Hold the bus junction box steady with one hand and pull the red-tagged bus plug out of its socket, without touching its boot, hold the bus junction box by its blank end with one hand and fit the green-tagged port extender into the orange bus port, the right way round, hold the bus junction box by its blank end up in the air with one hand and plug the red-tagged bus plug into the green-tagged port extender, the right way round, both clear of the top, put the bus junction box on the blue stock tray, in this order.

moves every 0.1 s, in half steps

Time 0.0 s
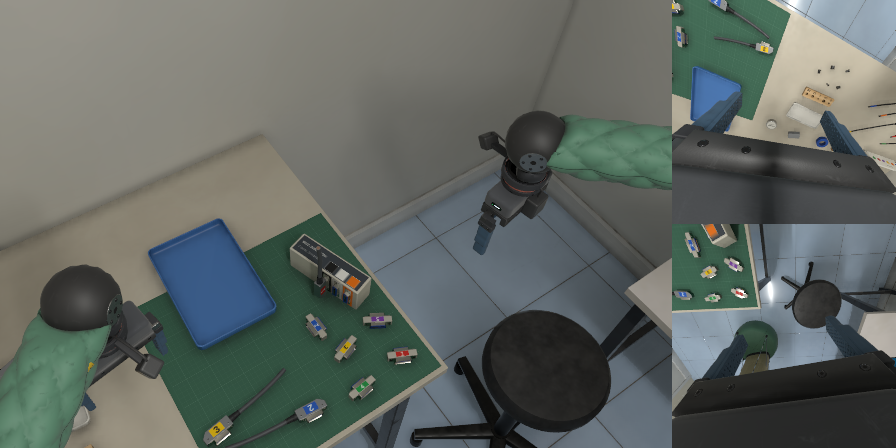C554 R568724410500600500571500570110e686653364 L424723341500600500429500430110e408685216

R500496497500500500470 L500498497500500500460
R501500499500500508500 L507504504503494497460
R501506501501498520500 L515514514507486496460
R504514504500498533500e548562504 L528524526510478493460
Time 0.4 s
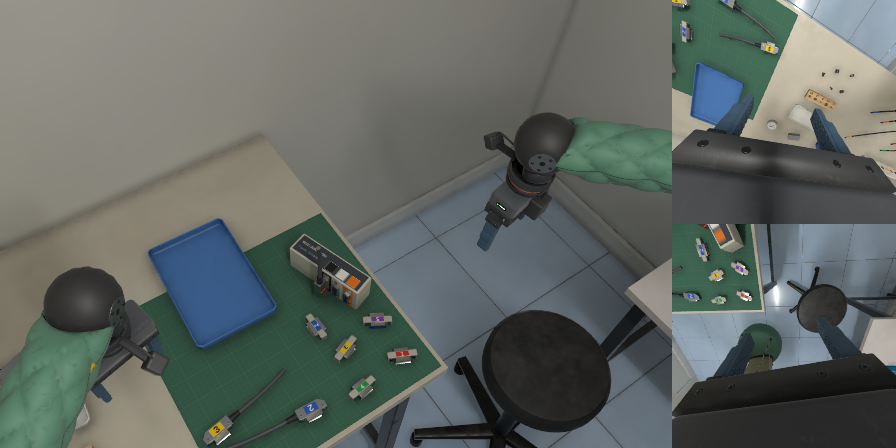C554 R568726411491600500570507571081e690658365 L426725343502600503434504425069e408687217

R506520505500498544500e563564491 L536534537514470488470
R504518504500498547500e562566487 L536536537514468485500
R503512503500498538500e548572496 L526528528511474488500
R500508500501498528500e536582506 L518520519510480490500
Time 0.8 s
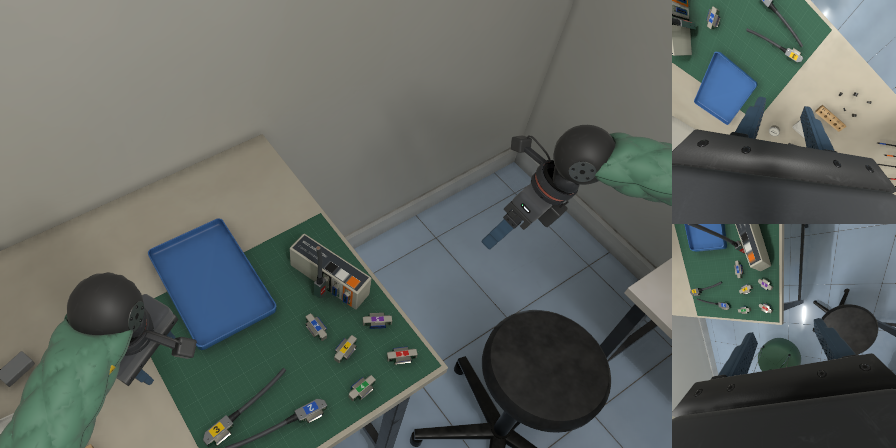C554 R569730413462592499564527572080e705675362 L433732351509599512451515414050e408692219

R501506501501500523500e529588510 L515518517507484490500
R503508500501500523500e528582505 L516518518505484491500
R504508501501498523500e523562499 L519516518507484493500
R504506501501498523500e516550498 L519514515507486493500
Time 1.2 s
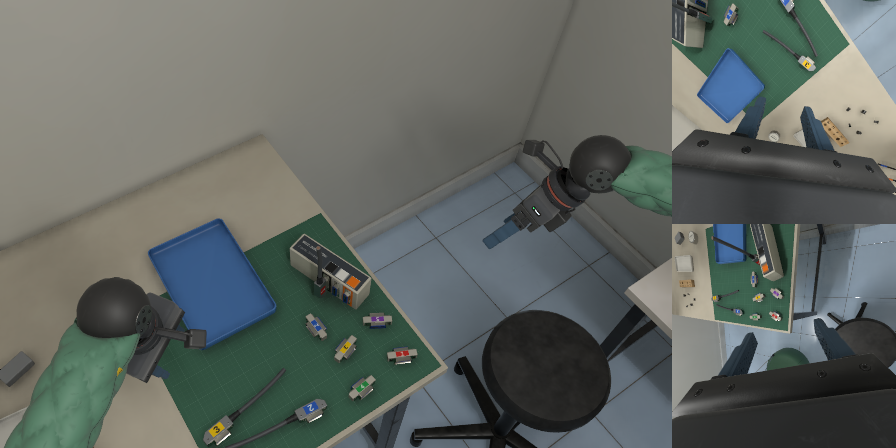C554 R569732414448586499559536572080e713692362 L436736355513598517462521410050e407695221

R500506500502500521500 L516514512505486491500
R497508500501500520500 L515512514505486491500
R496508502501498520500 L515514514505486491500
R497508503501498520500 L515514517504486493500
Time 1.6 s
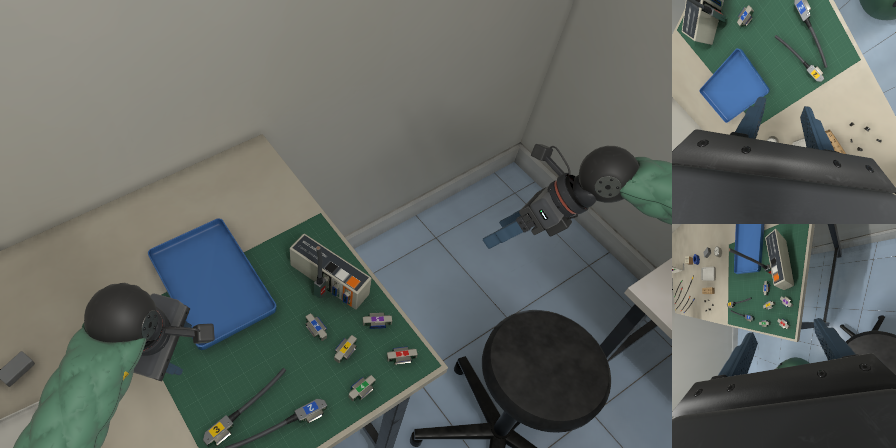C554 R568734415436577499552545573080e717694358 L439739358517596522473526407050e407699221

R483516509501498520500 L522520523505482489500
R455530518503498517500 L534530534508474483500
R437538523503496511500 L535536539509470479500
R444530521503498500500 L528530532507476481500
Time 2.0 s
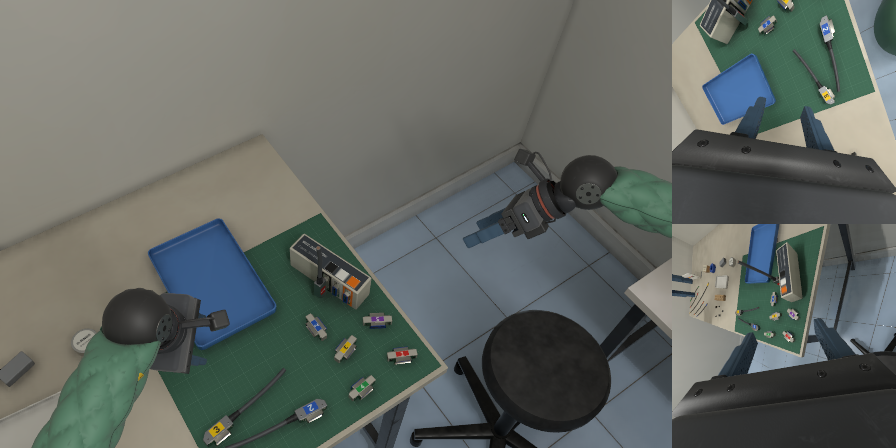C554 R558741419427569498544549575080e714707364 L446746366524592531495533406050e407705225

R455520515501500490500e426678567 L522522523505480486500
R459512508503500489500e422646556 L520514516505484489500
R456508506504500487500 L522514515505484489500e505522518
R445518511502498483500 L525522523505480483500e506528522
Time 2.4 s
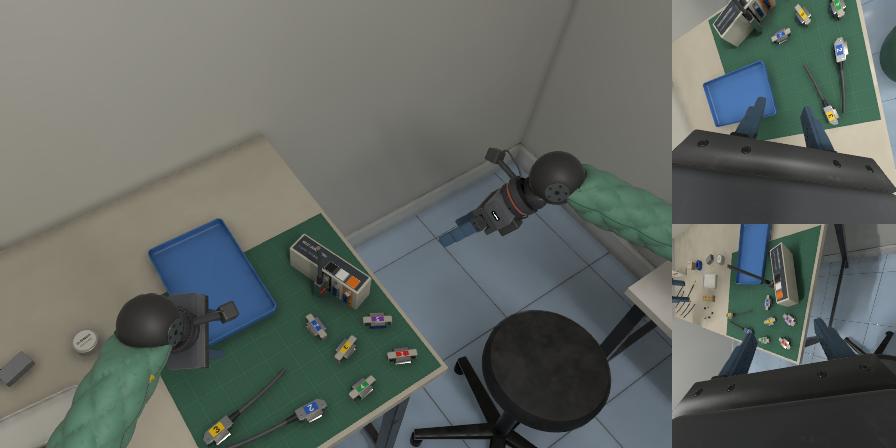C554 R550745422434575499549544575080e701735374 L451751371528589537510536407050e407709226

R431526520502498480500 L531530534505474477500
R419534525502498477500 L535540541505470474500
R412534527503498473500 L541542547506468470500
R406534527503498470500 L544540547506468467500
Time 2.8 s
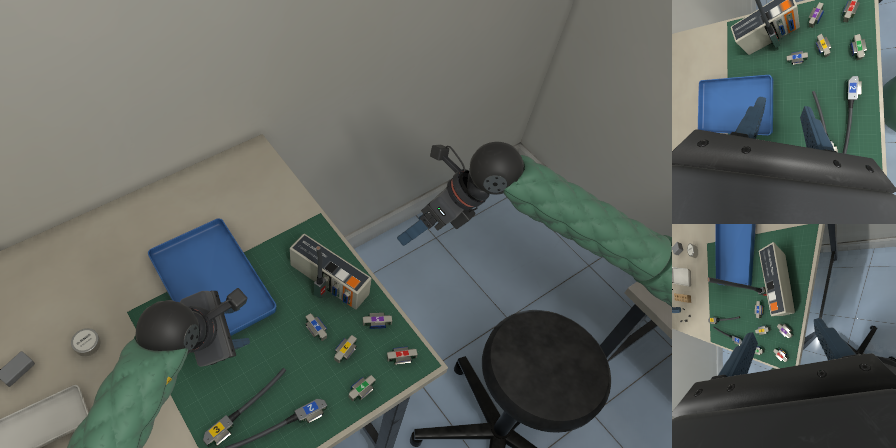C554 R534751428446584498553536577080e673753387 L457759380535582546534534412050e409717231

R406532527503498470500 L545540545506468464500
R407534525503498470500 L547540547505468463500
R409534527505498472500 L545540545505470463500e519562538
R409536530505498472500 L544540547503472462500
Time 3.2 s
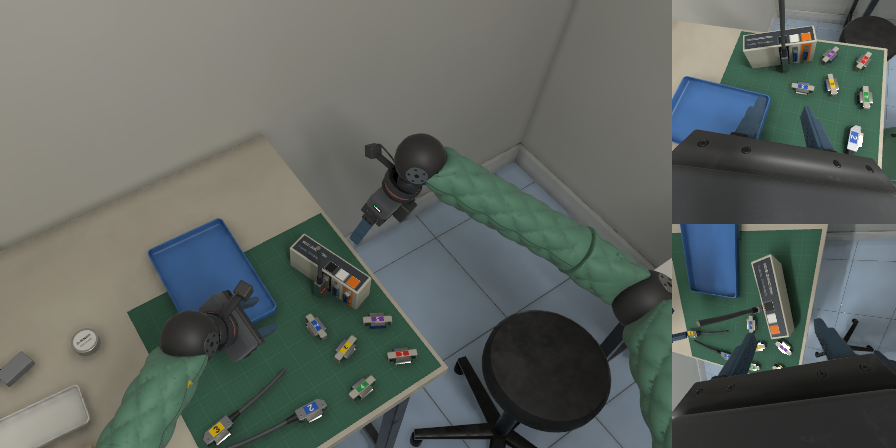C554 R514759434465594499558522578080e642757395 L466768390543570557561523424050e411728236

R409534530502496472500 L544540547502472460500
R407540525502496472500 L545544548500474462500
R421552514503498470500 L542546545500478467500
R438560499503500470500 L539548543502484474500
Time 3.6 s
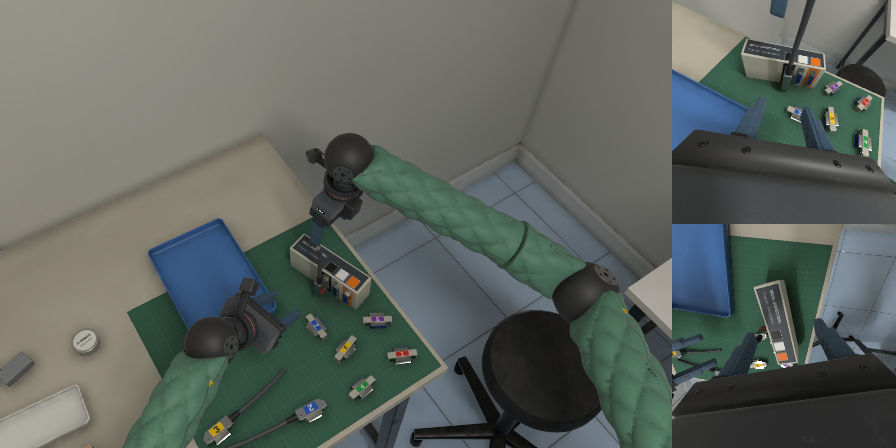C554 R495769439486599499560509580080e615756397 L475778401549558565578504437050e416740242

R461562486502500474500 L534544534502492486500
R485552481501500484500e456506494 L522534523
R495532485500500492500e477496498 L516518512
R500512492501500496500e483490500 L507508504
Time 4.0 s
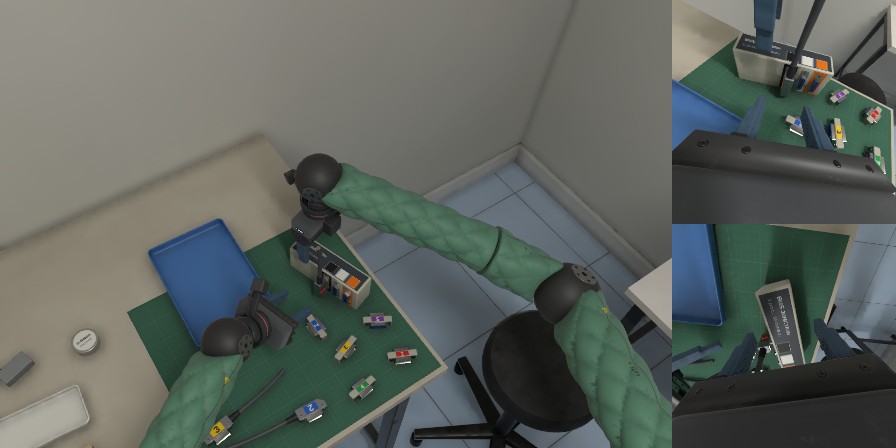C554 R489780437500600500560500580080e606755396 L481787407551554567580500440050e420747248

hold
hold
R500498497 L500496497
hold
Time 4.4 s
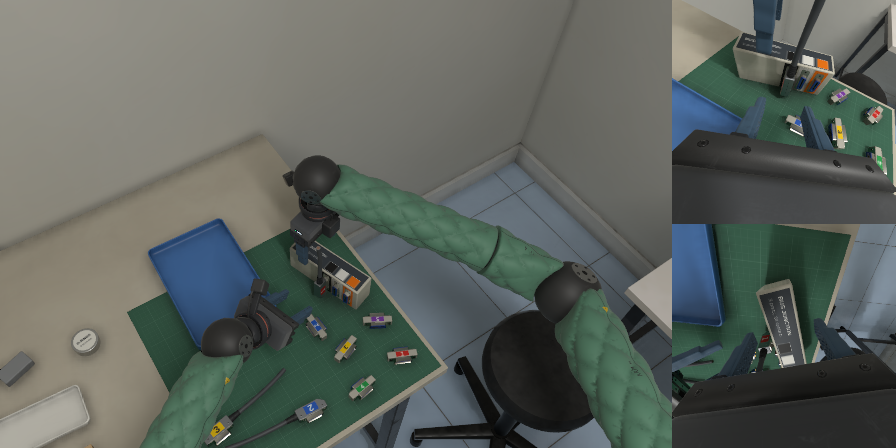C554 R489781436500600500560500580080e606755396 L481787407551554567580500440050e420747248

hold
hold
R501492496 L501492496
L503492494
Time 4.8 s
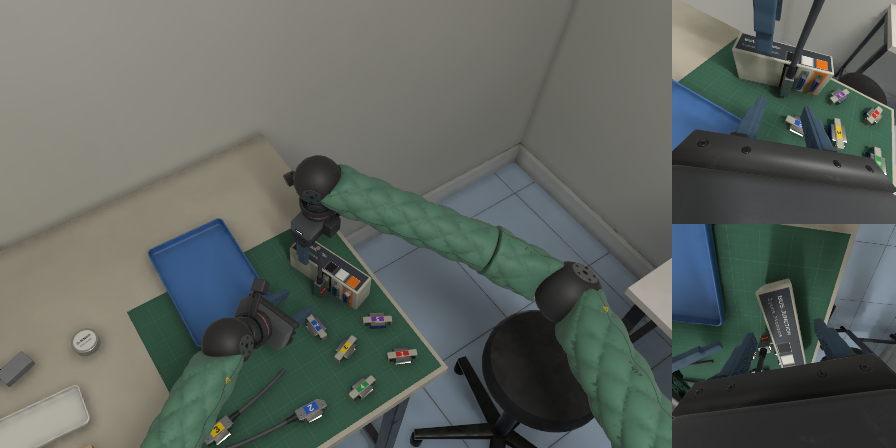C554 R489781436500600500560500580080e606755396 L481786407551554567580500440050e420747248

R501492496
hold
hold
hold
R501510496500500500484 L509504508500500500474
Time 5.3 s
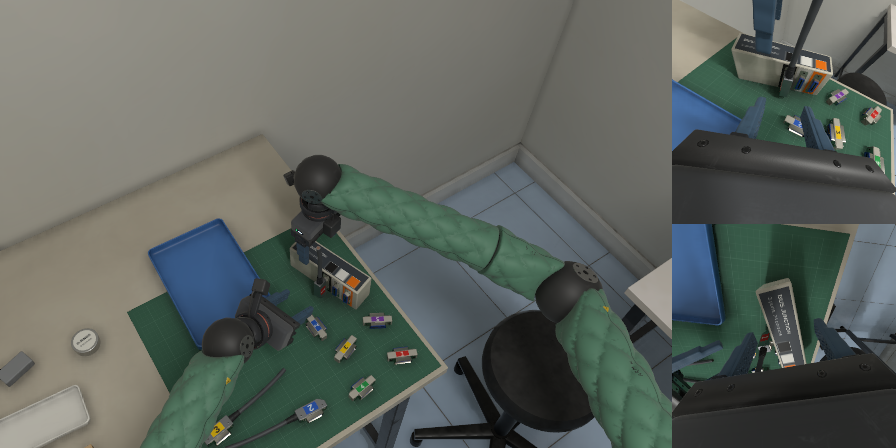C554 R490780436500600500560500580080e607754396 L481786407551554567580500440050e420747248

R501526496 L520514522
R501542496 L535526536500498500500
R501548496500498500500 L537530543
R500550494 L534526537
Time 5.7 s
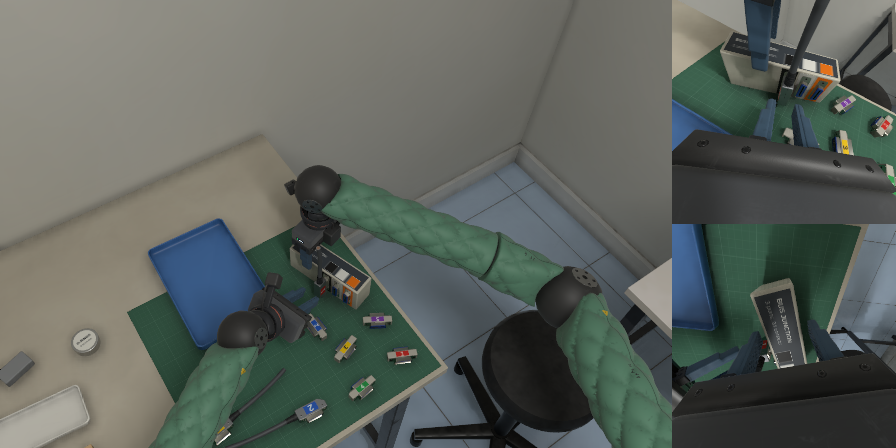C554 R490789436500600500560500580064e608758395 L487792414550554567580500440024e425750255

R500544494 L525522529
R498534496 L518516522
R500528497 L519512518
R500518497 L512508511
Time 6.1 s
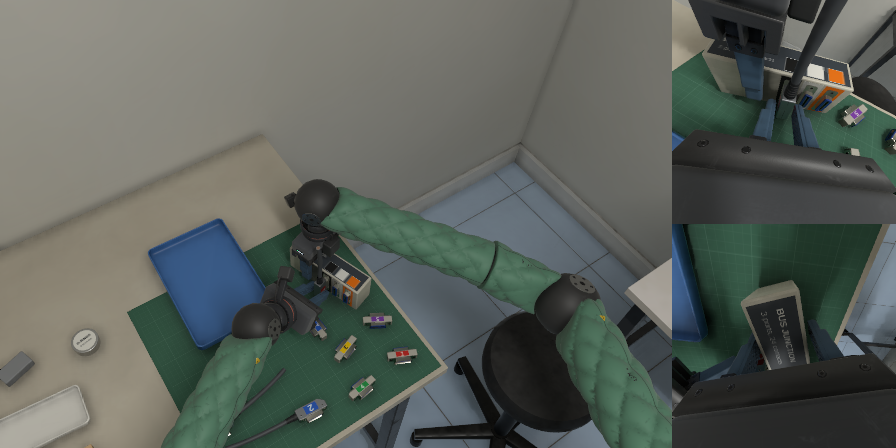C554 R490798436500600500559500580064e608762394 L491796420550554567580500440024e430753261

R500508497 L509504505
hold
hold
hold
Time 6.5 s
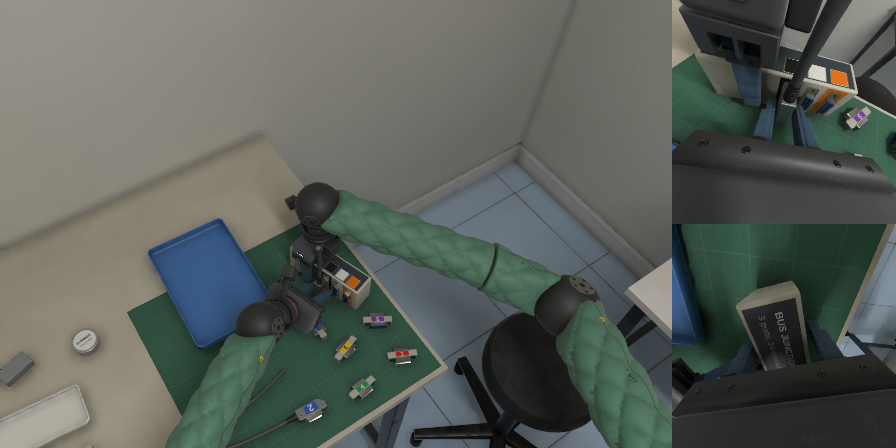C554 R490799436500600500559500580064e608763394 L493798421550554567580500440024e432753262

hold
hold
L499496499
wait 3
R500496497500500500460 L500496497500500500476
R500496497500500500460
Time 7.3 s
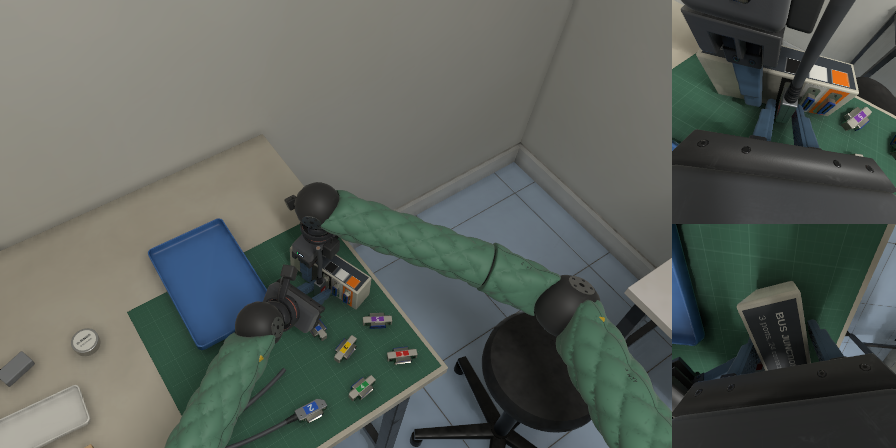C554 R490799436500600500559500580064e608763394 L492798422550554567580500440024e432753262

R500496497500500500460
R500496497500500500460
R500496497500500500490
R500496497500500500490
R500496497500500500490 L500494497
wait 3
L498494496
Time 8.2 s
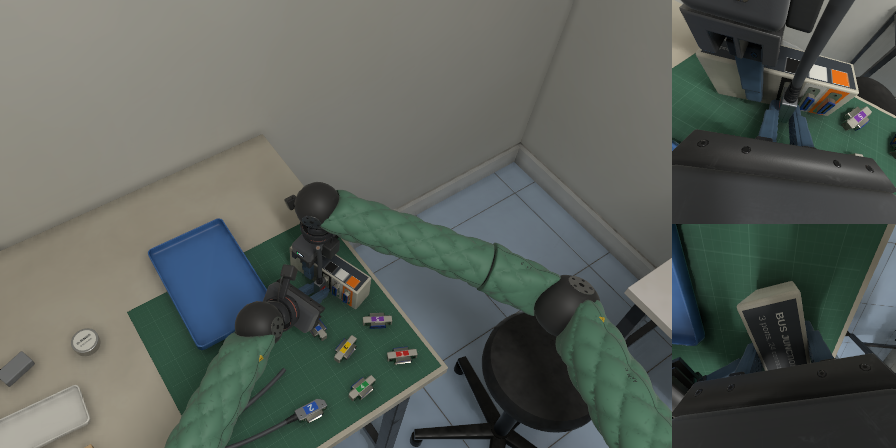C554 R489799436500600500560500580050e608763394 L492798422550554567580500440015e432753262

R503496500501498499500 L497494492
R506496503501494499500 L495494490497500503500
R507496507 L493494487492500506500
R509496508503494497500 L491494486494500503500
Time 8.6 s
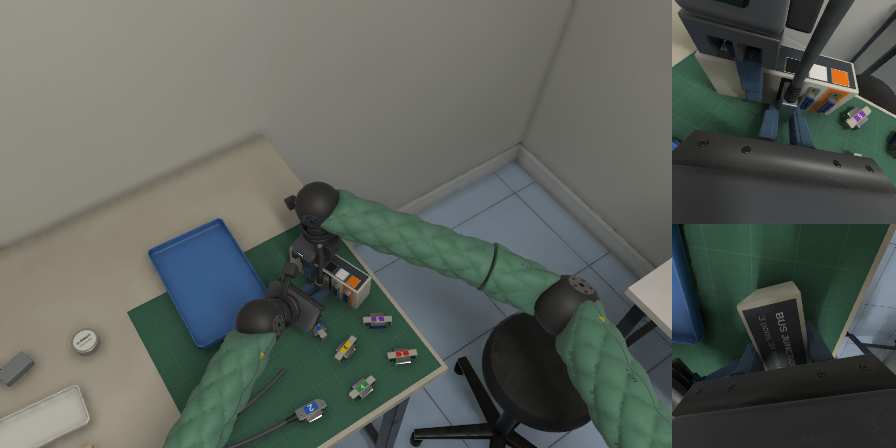C554 R489799436500600499559501581050e608763394 L492797421549557566580500440015e432751263

R509496508 L490496485508500494500
hold
L488494483494500503500
L487494482489500509500e499470510
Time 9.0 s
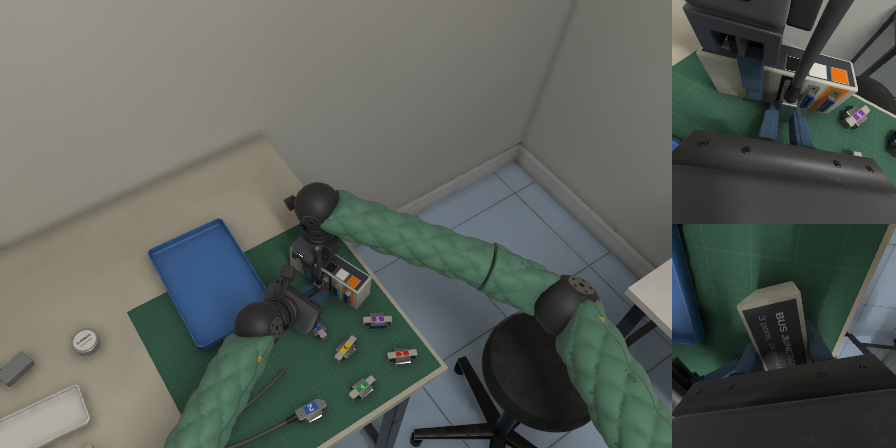C554 R490799436501600500558500581050e608763394 L492797421550556566580499440015e431753262

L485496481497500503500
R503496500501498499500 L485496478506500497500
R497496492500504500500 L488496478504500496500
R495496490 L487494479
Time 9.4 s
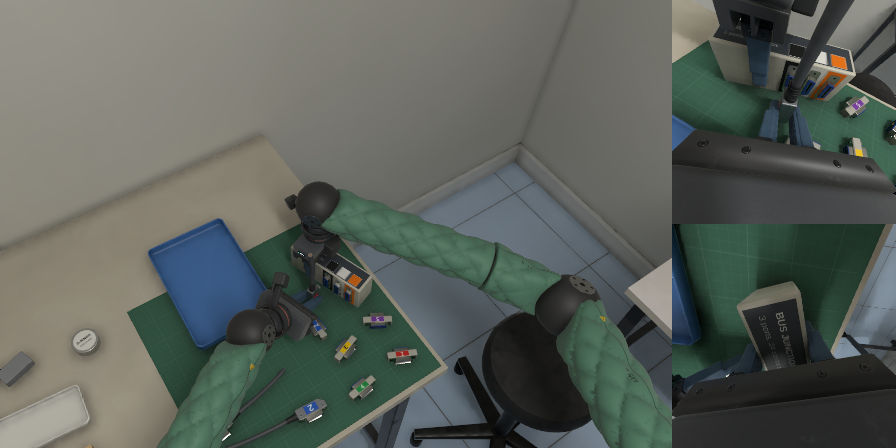C554 R490799436501600501558499581050e608762394 L488797417550555567580499441015e428752258

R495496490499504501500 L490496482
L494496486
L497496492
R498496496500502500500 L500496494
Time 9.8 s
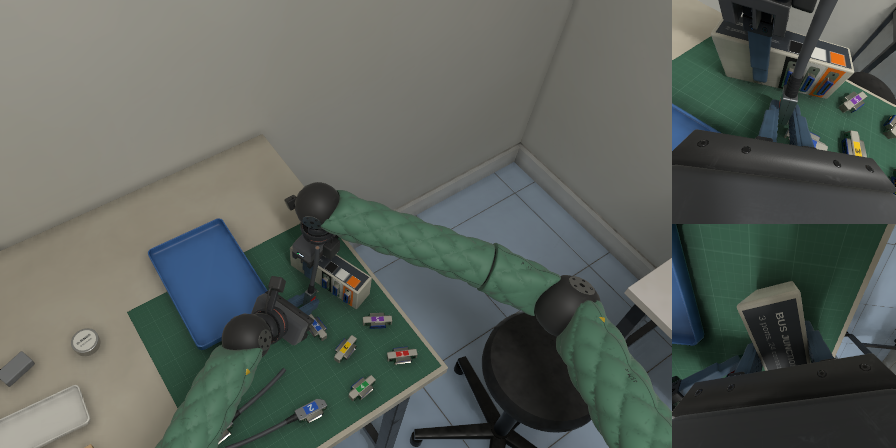C554 R490799436500600500559500581050e608763394 L487797415550555567580499440015e426752256

hold
L500496497
hold
hold
L494476489
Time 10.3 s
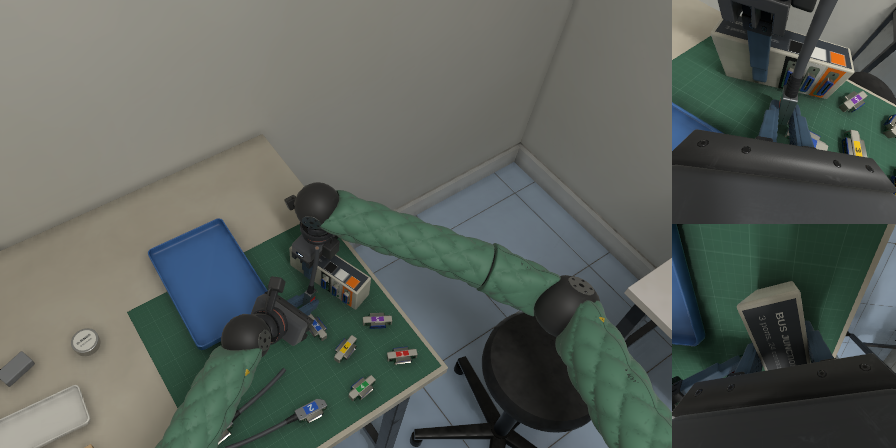C554 R489799436500600500560500580050e608763394 L487797414550555567580499440015e426752256

L487456479
L471438464495500509500
L459438450485502519500
R500496497 L449456446474504530500
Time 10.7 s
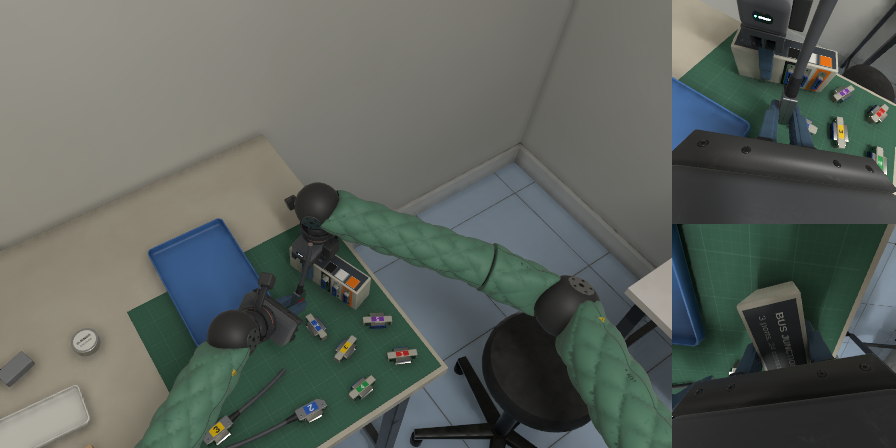C554 R489799436500600500560500580050e608763394 L480786407545563563580502440015e420741251

L443486444464504538500
L440498444460504542500
L440502444460504542500
R501496499 L439502442460504542500e519420529
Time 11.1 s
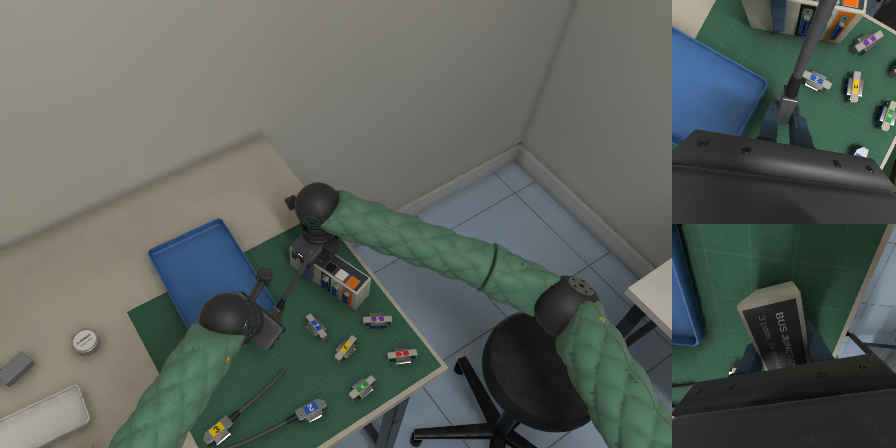C554 R489799436500600500560500580050e608763394 L468787395524588541576509436015e419720252

Re484496499 L436500440459504541500
L435496441457506539500
R500496497 L437494441457506539500
L440498441457506539500
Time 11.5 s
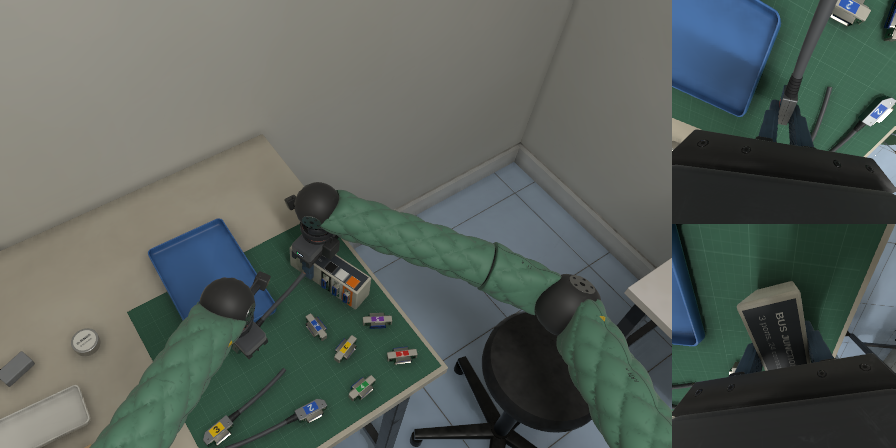C554 R489799436500600500560500580050e608762394 L454787383498599512571510430015e423703256

L437494441457506539500
L437494441457506537500
L439498442457506537500
L450514450463504531500
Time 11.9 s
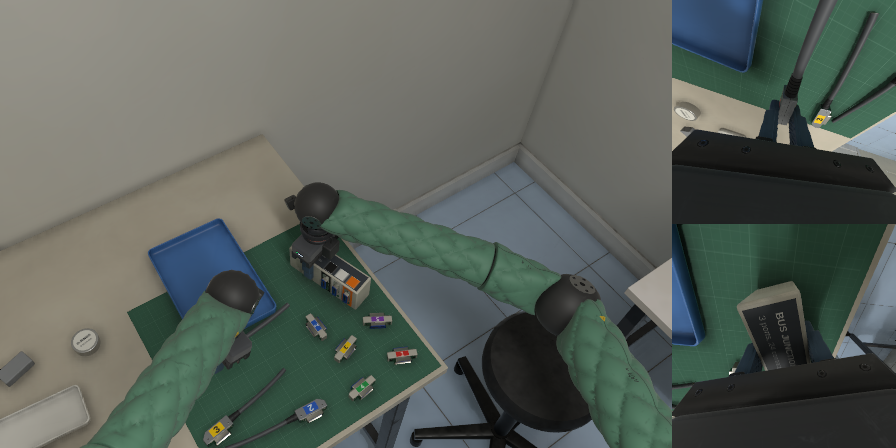C554 R489799436500600500560500580050e608762394 L441787372472595483566506425015e429694262

L464530463472504523500
L478542479485502513500
L493544490
L501544496
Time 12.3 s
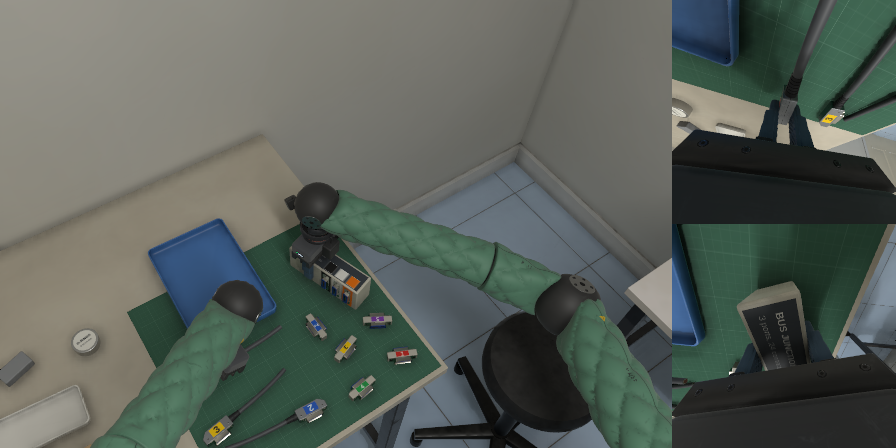C554 R489799436500600500560500580050e608762394 L438796368465590475565504424015e432697266

L500540497
L501526499
L500512497
L500502497
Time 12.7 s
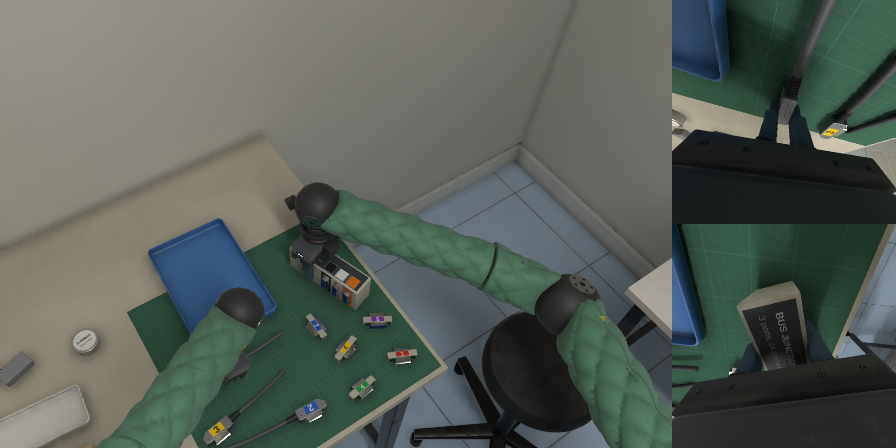C554 R489799436500600500560500580050e608762394 L438801369465590475565504424015e432701268

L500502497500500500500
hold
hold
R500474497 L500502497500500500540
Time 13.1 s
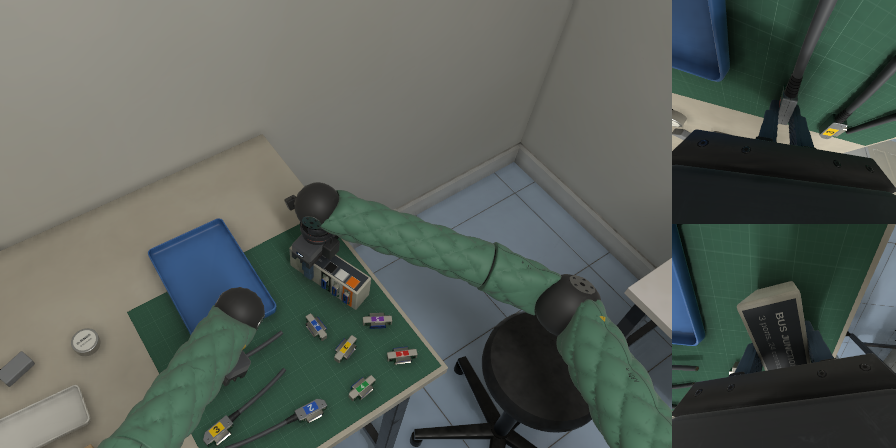C554 R489799435500600500560500580050e608762394 L438801369465590474565504424015e432701268

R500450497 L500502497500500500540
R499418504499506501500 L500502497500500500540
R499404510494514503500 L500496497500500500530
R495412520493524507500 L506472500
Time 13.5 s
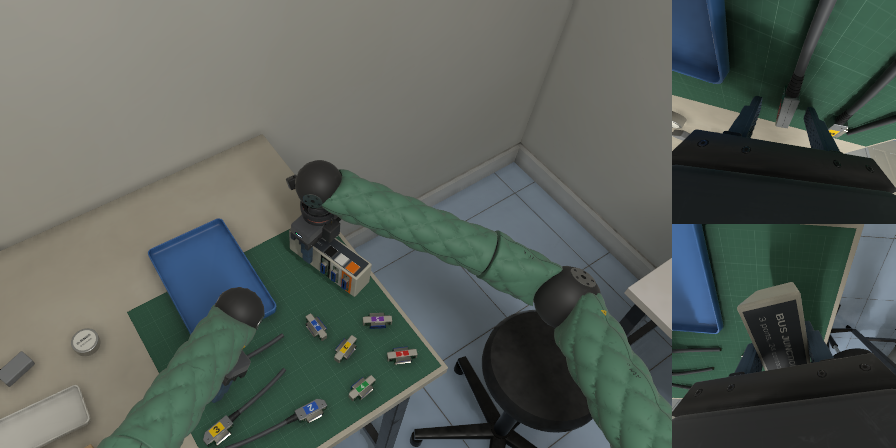C554 R489783438498600498565503576050e607758396 L438802369465590474564503424060e432701268

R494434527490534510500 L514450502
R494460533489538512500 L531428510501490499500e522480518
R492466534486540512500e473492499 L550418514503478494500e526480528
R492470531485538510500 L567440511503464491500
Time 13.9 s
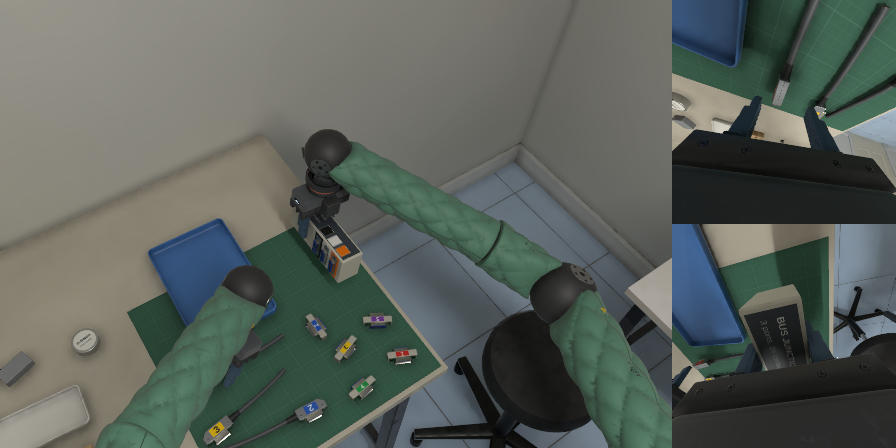C554 R487775445488599491583515554050e604755396 L446787372470591472572503431060e435694269

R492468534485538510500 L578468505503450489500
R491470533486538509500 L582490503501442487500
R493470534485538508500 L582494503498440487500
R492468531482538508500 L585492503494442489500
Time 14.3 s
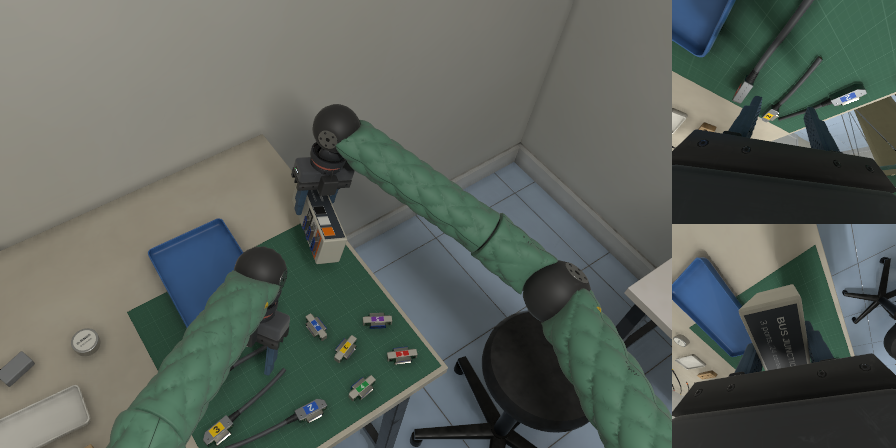C554 R486770453478596484593526526050e601753396 L463785373492593463594495467060e438697273

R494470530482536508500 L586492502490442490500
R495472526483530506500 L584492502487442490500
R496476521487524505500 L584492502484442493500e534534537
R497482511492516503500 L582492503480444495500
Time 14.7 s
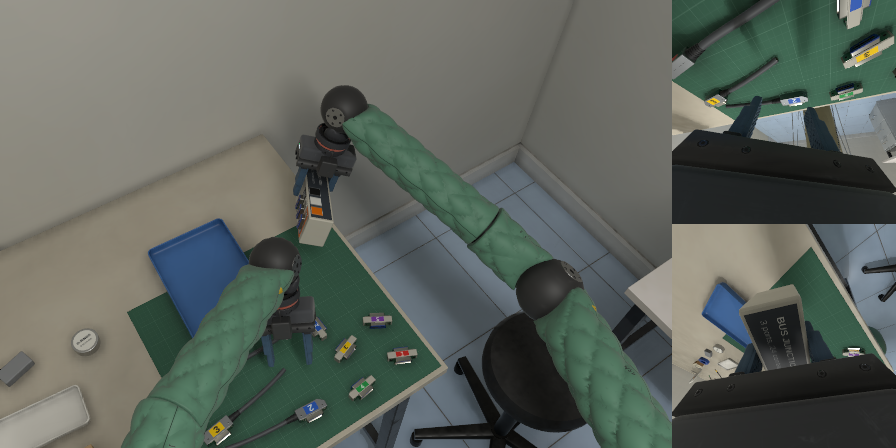C554 R484766459470593479595531503050e597752396 L481784374514588455599489510060e442701278

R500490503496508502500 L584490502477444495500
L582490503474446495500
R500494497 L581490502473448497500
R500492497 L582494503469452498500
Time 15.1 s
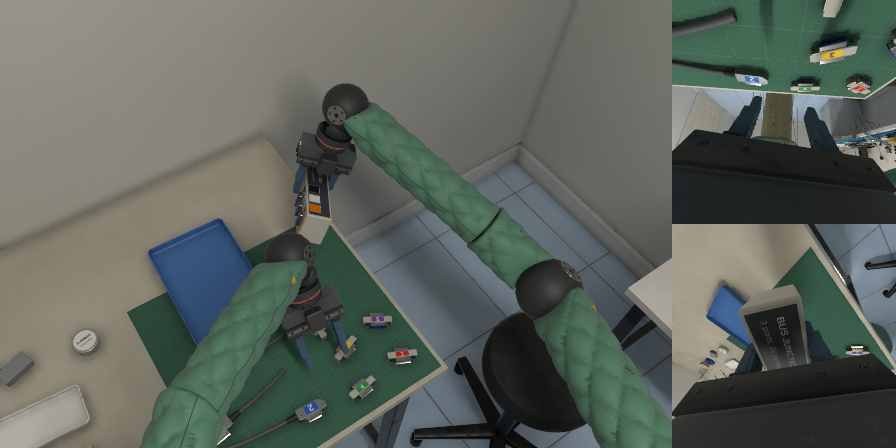C554 R484765459469593479595531501050e597752396 L499782375535578449587493549060e447706283

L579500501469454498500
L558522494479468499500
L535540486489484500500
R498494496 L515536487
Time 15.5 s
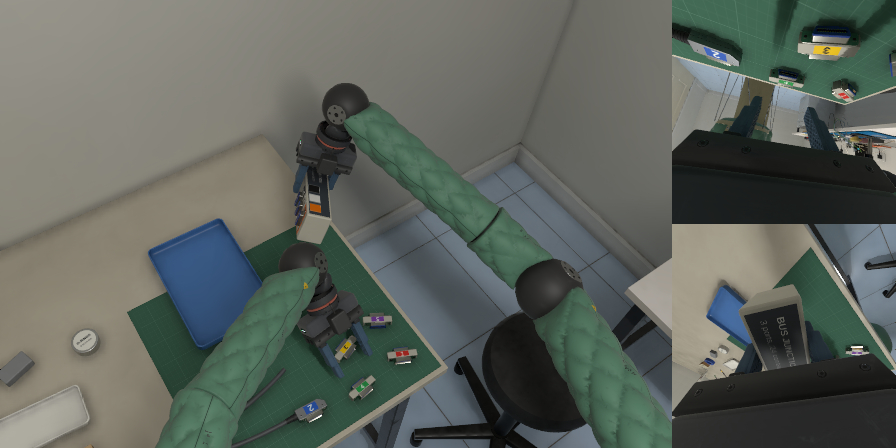C554 R484765459470593479595531501050e597752396 L509788374546571446576501565060e450712286

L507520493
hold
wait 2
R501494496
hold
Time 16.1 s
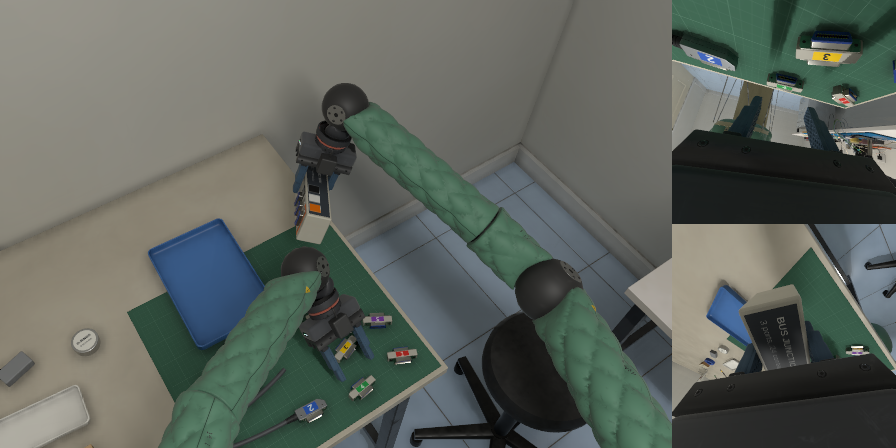C554 R484765459470593479595531501050e597752396 L510790374546571446576501565060e450714286

L498498496
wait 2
L501498496
hold
L501500496500500500511
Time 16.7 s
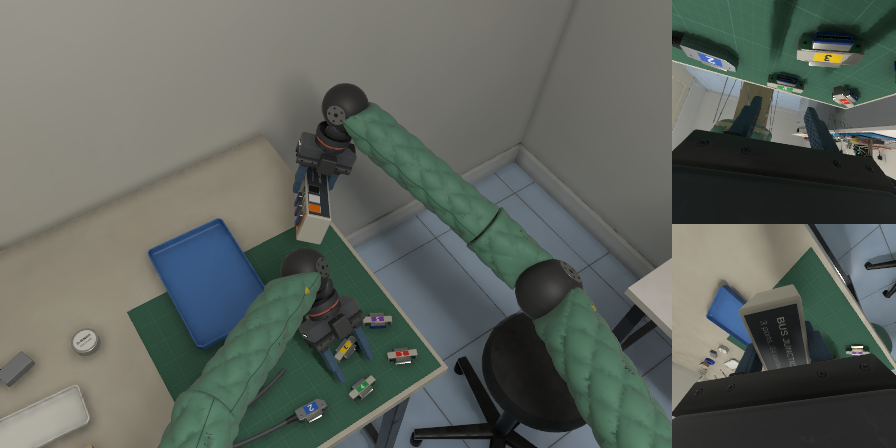C554 R484765459470593479595531501050e597752396 L510790374546571446576501565060e449714286

L505510489501498501500
L512522481e506516503
L516534474504498501500
L518538475504498501500
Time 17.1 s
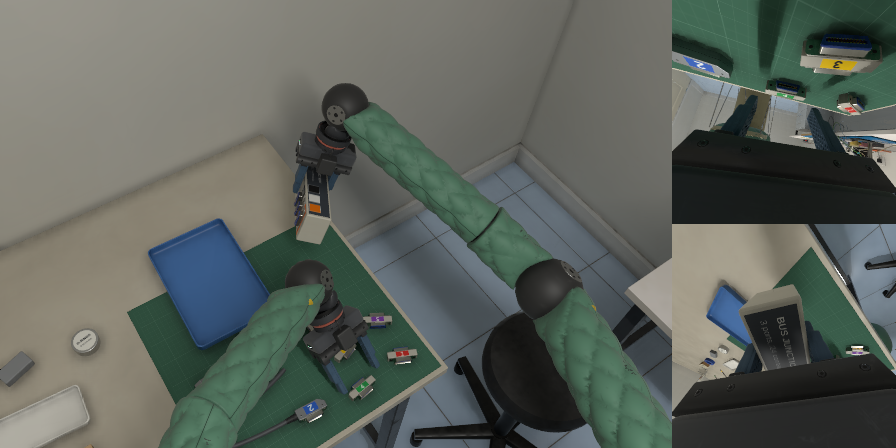C554 R484765459470593479595531501050e597751396 L512796370546572448575500566071e448714285

L514538480
L510528487
L505518491501500501500
L503510494
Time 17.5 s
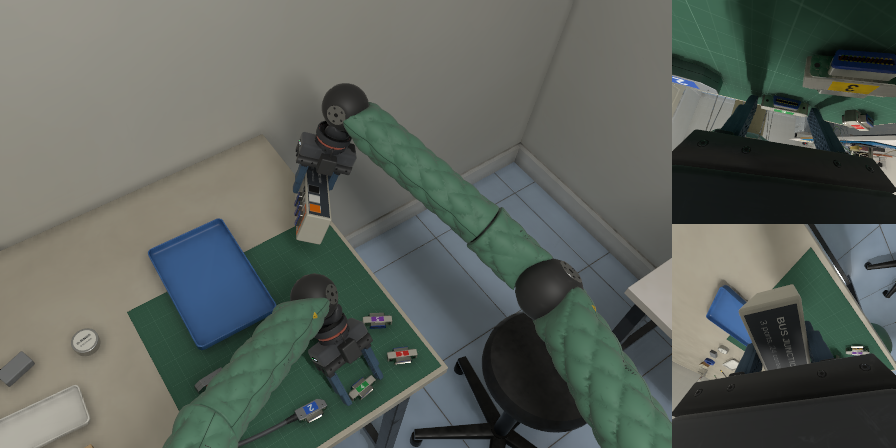C554 R484766459470593479595531501050e597752396 L514803368545573449575500566071e447717284

hold
hold
hold
L500496497500500500460
L500496497500500500460
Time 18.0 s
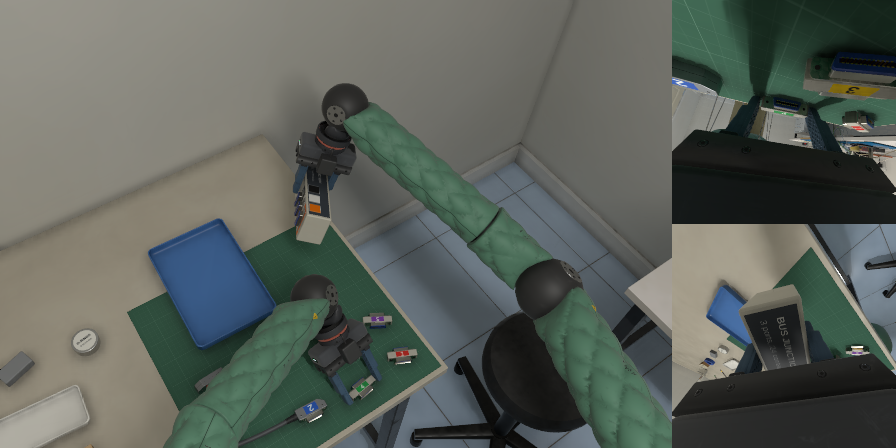C554 R484765459470593479595531501050e597752396 L514803368545573449575500566059e447718284

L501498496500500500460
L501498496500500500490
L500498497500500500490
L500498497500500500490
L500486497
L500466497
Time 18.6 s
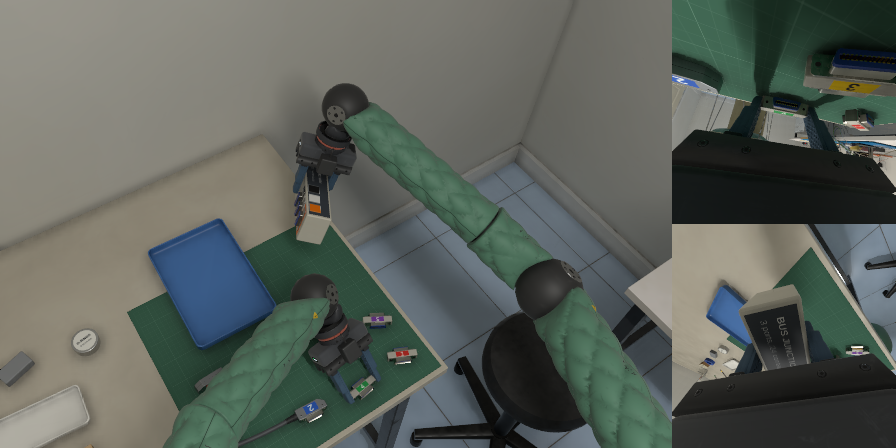C554 R484766459470593479595531501050e597752396 L514801368545573448575500566059e447717284

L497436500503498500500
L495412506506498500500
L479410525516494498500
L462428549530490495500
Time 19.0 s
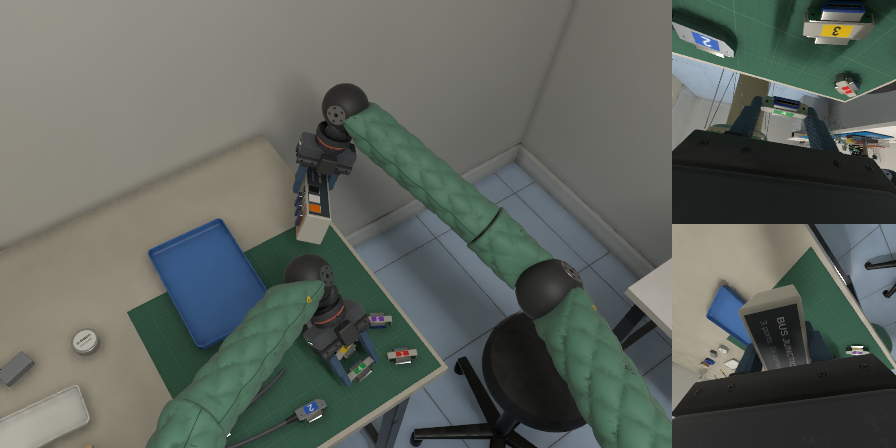C554 R484765459469593479595531501050e597752396 L511785372547577456573494568059e444708281

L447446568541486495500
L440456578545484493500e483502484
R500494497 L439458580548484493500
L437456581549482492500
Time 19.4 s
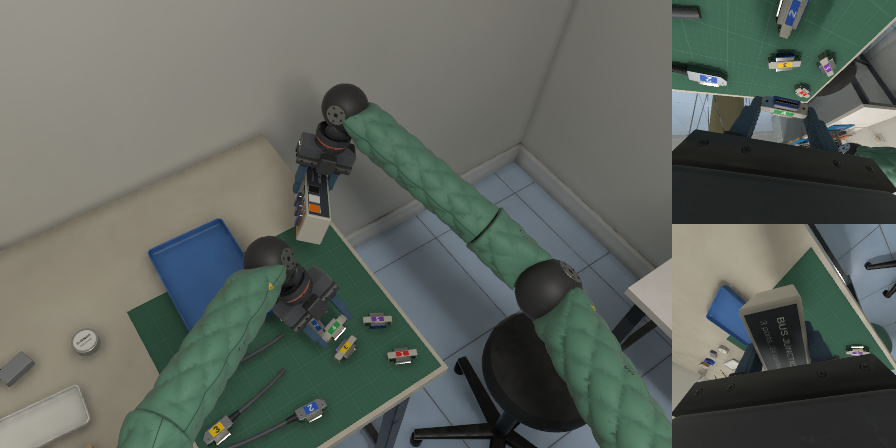C554 R484766459470593479595531501050e597752396 L499776389554583488564468569059e438705275

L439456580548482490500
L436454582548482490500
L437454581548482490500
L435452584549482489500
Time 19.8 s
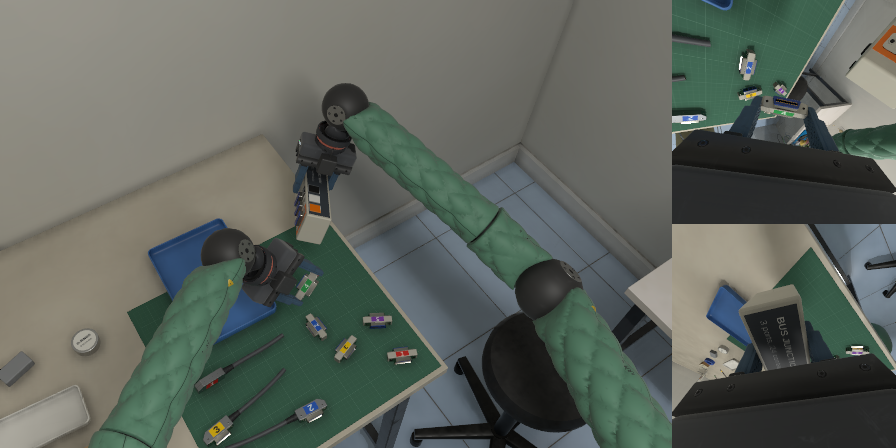C554 R484765459470593479595531501050e597752396 L487768405559578519554444563059e432709269

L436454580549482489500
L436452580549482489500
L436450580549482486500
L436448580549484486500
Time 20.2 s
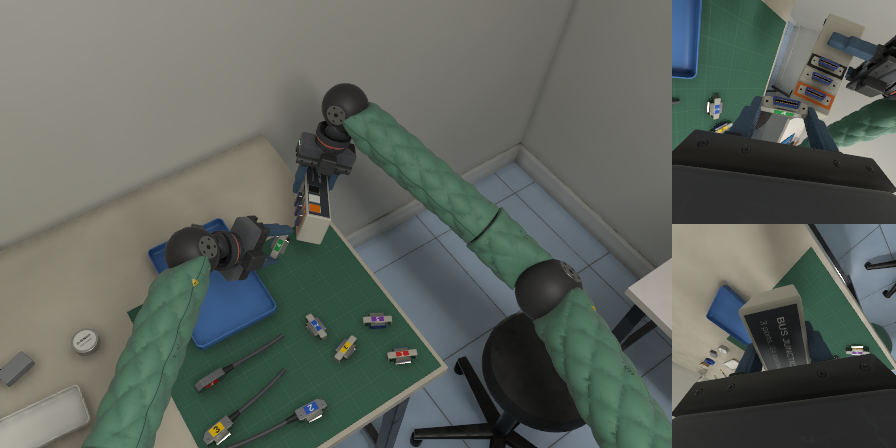C554 R484765459470593479595531501050e597752396 L471757425561558554540419542059e430719267

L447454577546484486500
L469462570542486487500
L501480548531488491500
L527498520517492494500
